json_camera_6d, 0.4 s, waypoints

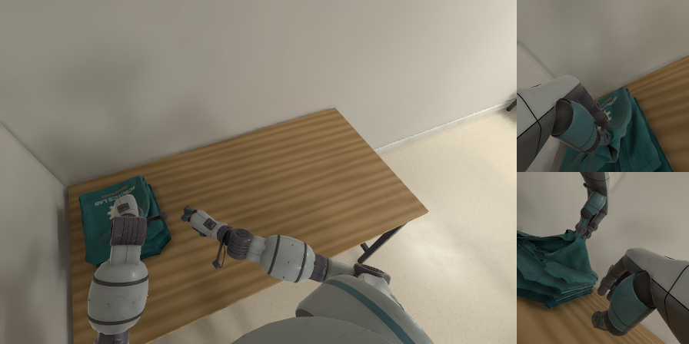R -267 201 1062, -55 11 82, -59 -75 -29, 31, tips 21 32 153, 30 83 154, 6 83 154. L -443 159 970, -16 43 89, 58 77 -26, 0, tips 22 -47 154, 30 -66 156, 5 -60 153. Base. Camera 1080, 3 -59 -81
{"right": {"position": [-0.267, 0.201, 1.062], "rotation": [-0.588, 0.647, -0.486, -0.589, -0.754, -0.291], "gripper": 0.031, "thumb": [0.021, 0.032, 0.153], "index": [0.030, 0.083, 0.154], "middle": [0.006, 0.083, 0.154]}, "left": {"position": [-0.443, 0.159, 0.970], "rotation": [0.797, -0.474, 0.374, 0.581, 0.770, -0.264], "gripper": 0.000, "thumb": [0.022, -0.047, 0.154], "index": [0.030, -0.066, 0.156], "middle": [0.005, -0.060, 0.153]}, "base": [0.000, 0.000, 0.000]}

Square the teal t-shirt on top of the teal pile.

{"right": {"position": [-0.267, 0.201, 1.062], "rotation": [-0.588, 0.647, -0.486, -0.589, -0.754, -0.291], "gripper": 0.030, "thumb": [0.021, 0.033, 0.153], "index": [0.029, 0.083, 0.154], "middle": [0.006, 0.083, 0.154]}, "left": {"position": [-0.417, 0.189, 1.001], "rotation": [0.784, -0.487, 0.385, 0.596, 0.763, -0.250], "gripper": 0.000, "thumb": [0.026, -0.083, 0.138], "index": [0.029, -0.041, 0.144], "middle": [0.007, -0.051, 0.148]}, "base": [0.000, 0.000, 0.000]}
